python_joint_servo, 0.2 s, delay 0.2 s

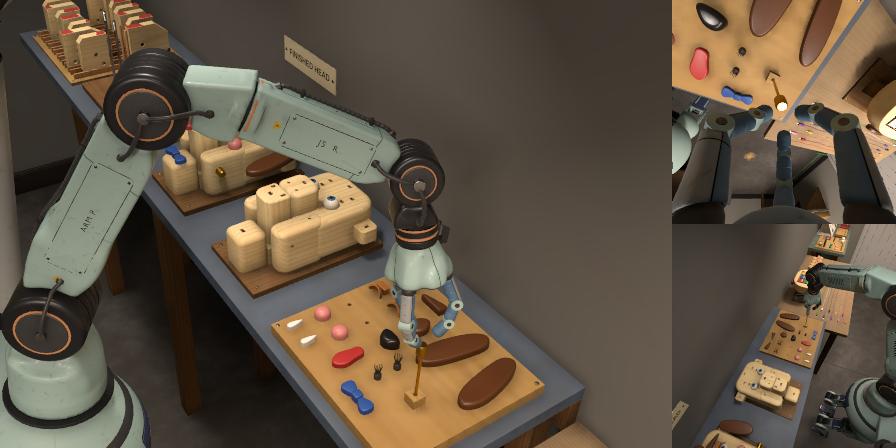R joints 24 16 91 -8 61 62, 457 -243 159, 3 -20 -98, 13 -97 20, 30, tips 0 -23 147, 20 11 146, -20 12 147. Torso joints 275. Base. Camera -16 -933 957, 35 73 -59, 91 -42 2
arm.servo_j([0.414, 0.272, 1.583, -0.132, 1.056, 1.084])
arm.gripper.move(0.030)
arm.move_thumb(0.000, -0.023, 0.147)
arm.move_index(0.020, 0.011, 0.146)
arm.move_middle(-0.020, 0.012, 0.147)
torso.move(0.275)
base.move(0.000, 0.000, 0.000)

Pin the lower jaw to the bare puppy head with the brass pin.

arm.servo_j([0.399, 0.297, 1.582, -0.155, 1.042, 1.110])
arm.gripper.move(0.031)
arm.move_index(0.020, 0.011, 0.147)
